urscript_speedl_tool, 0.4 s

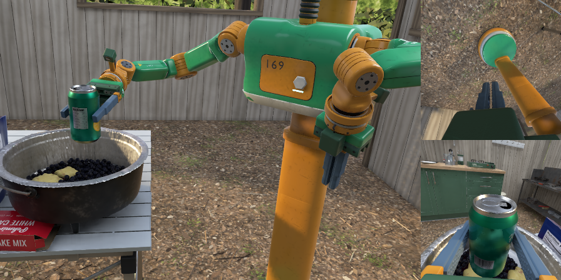R -270 270 791, -21 23 -95, -98 -2 22, 64. L 235 307 605, 10 93 36, -70 -19 69, 3. Camera 508, 2 37 93, 100 -5 0

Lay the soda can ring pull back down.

speedl(in_tool([-0.022, -0.035, 0.010, 0.09, -0.03, 0.61]), a=5) # right
rq_move(80) # right
speedl(in_tool([0.000, 0.000, 0.000, 0.00, 0.00, 0.00]), a=5) # left
rq_move(234) # left
